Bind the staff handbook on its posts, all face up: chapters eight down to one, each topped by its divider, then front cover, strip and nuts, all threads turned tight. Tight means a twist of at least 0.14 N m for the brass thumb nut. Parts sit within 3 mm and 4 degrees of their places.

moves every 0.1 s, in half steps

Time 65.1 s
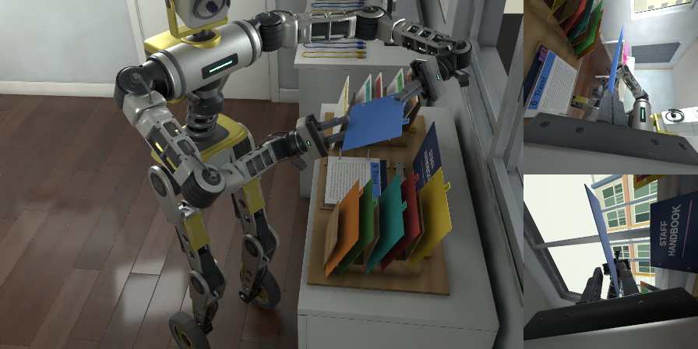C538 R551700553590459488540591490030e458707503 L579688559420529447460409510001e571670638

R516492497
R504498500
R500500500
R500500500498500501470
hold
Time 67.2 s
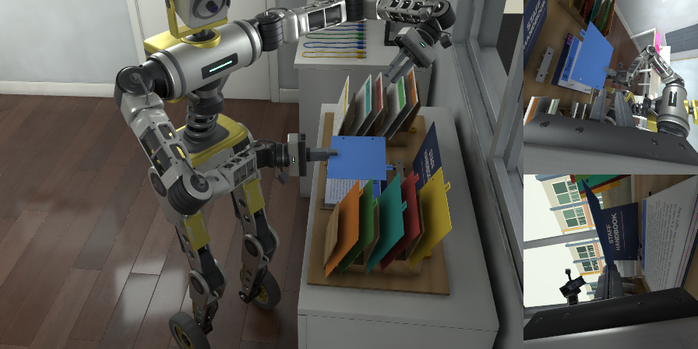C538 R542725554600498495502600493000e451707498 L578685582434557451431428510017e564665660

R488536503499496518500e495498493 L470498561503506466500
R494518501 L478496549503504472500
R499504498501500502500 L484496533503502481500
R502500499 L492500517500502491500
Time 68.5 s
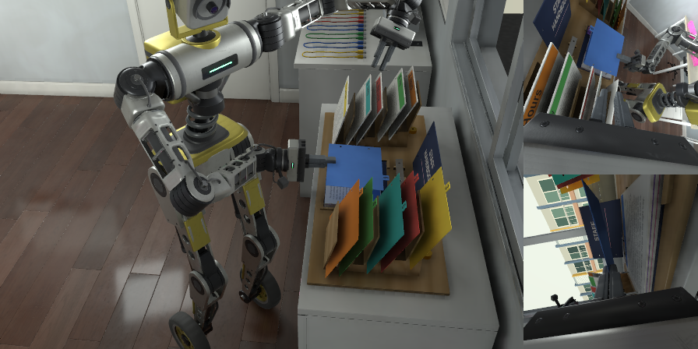C538 R541735558600506496494600493000e451711501 L575692611459570442410459513014e542670686

R500514500 L510536583483494481500e428524545
R502512499 L511534578484494483500e433518536
R500508500 L508528562488496488500e451522522
L506518543491498491500e468516512
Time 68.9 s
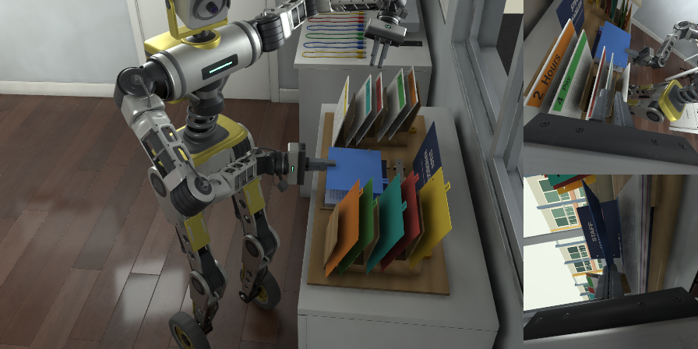C538 R541737558600506496494600493000e451711501 L577699627470567432405472514014e528675694

L503510523e485502506
Le495502502
hold
L501500497500500500500
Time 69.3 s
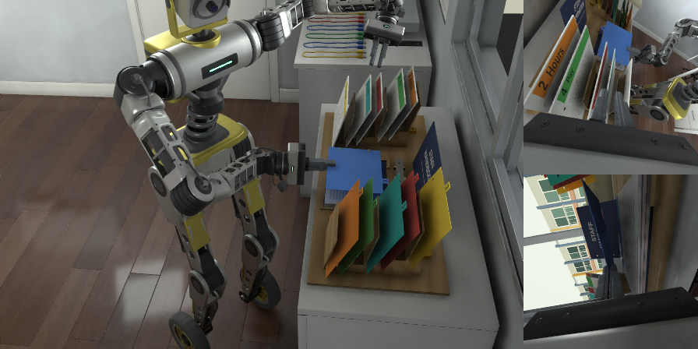C538 R541737558600506496494600493000e451711502 L577701630472566431404474514014e526676694

R500502500 L500502500
R500512500 L498512501501500506500
R500520500 L494526501502500514500
R500524500 L491538500503500523500
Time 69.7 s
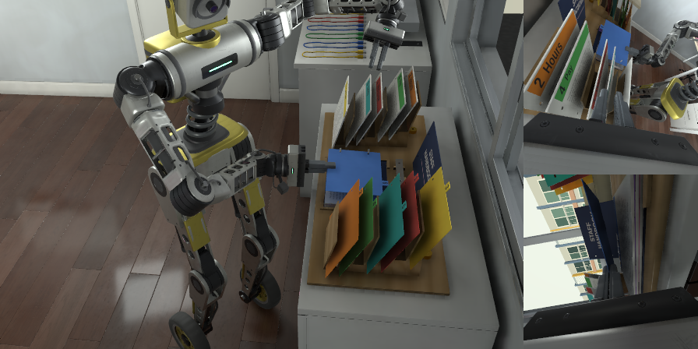C538 R541739558600506496494600493000e451712502 L576704630468565431406469514014e527676694

R500520500 L489544500504498524500
R500512500 L488542503504500518500
L486538502501500508500
L484536503
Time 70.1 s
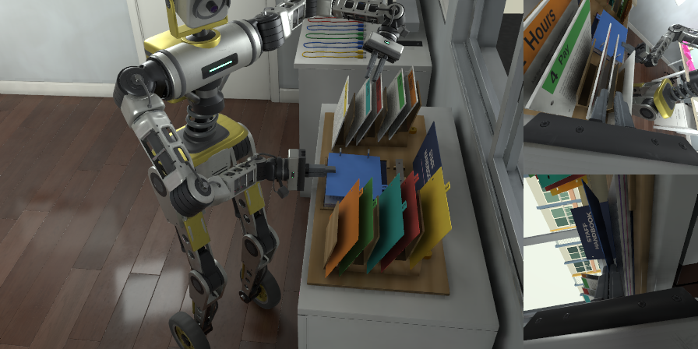C538 R541742558600506496494600493000e450713503 L574713631460562432411456512014e528675694

L486530502500500500500
L492518501
R500500500
hold
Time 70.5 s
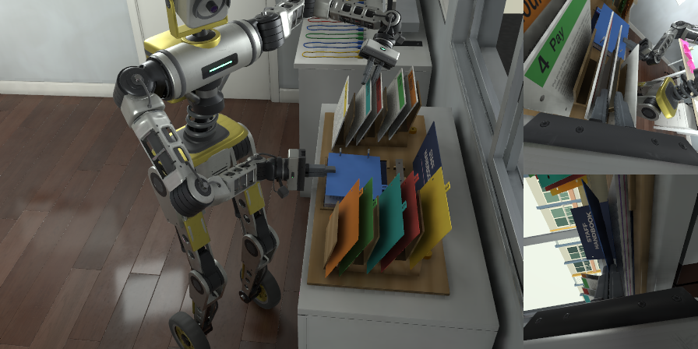C538 R541742558600506496494600493000e451713503 L572717631460562432411456513014e527675694

R500500500500500500513 L500500500500500500486
hold
hold
hold
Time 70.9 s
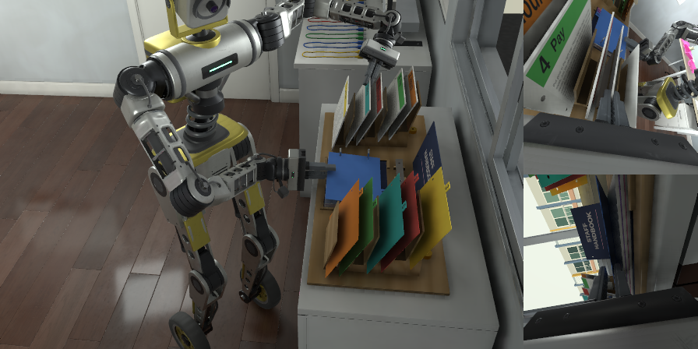C538 R541742558600506496494600493013e451713503 L572717631460562432411456512003e527675694

R497500497 L498496501500500500500
R486500482 L501476497499500494500
R472498466 L503452492498500486500e487504506
R464498453e465482461 L508428483497500479500e491508504
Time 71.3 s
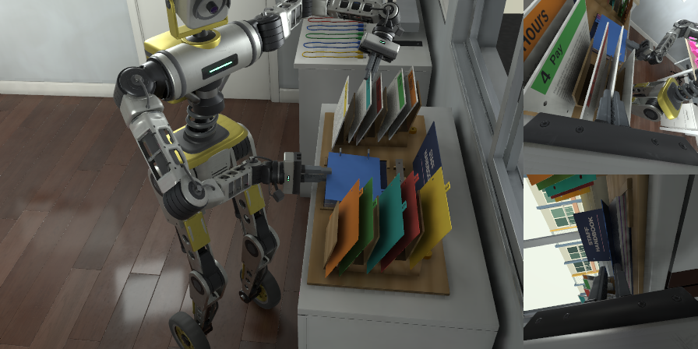C538 R537742553600506496494600493013e447712500 L572710630465565432408464512003e525675695

R461492452500500500517e461476461 L511412475496500476500e500504500
R466466463e464470463 L512412458496500482500e518496492
R473442479500502496500e476470469 L511420441497500493500
R496426495500504485500e497484488 L511424430
